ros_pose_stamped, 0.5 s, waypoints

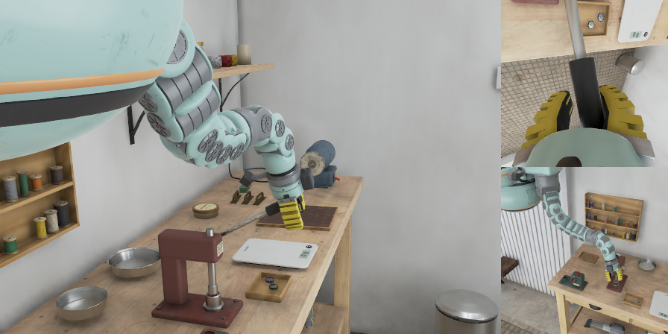R 708 -87 1103, 34 -15 -93, 94 15 32, 38. Camera -311 -336 1462, 92 31 -23, 32 -95 -3
pose: {position: {x: 0.7082, y: -0.0867, z: 1.1030}, orientation: {x: 0.651, y: 0.735, z: 0.059, w: 0.182}}
gripper: {position: 0.0379}

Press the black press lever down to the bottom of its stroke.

pose: {position: {x: 0.7053, y: -0.0109, z: 1.1911}, orientation: {x: 0.531, y: 0.823, z: 0.039, w: 0.197}}
gripper: {position: 0.0367}
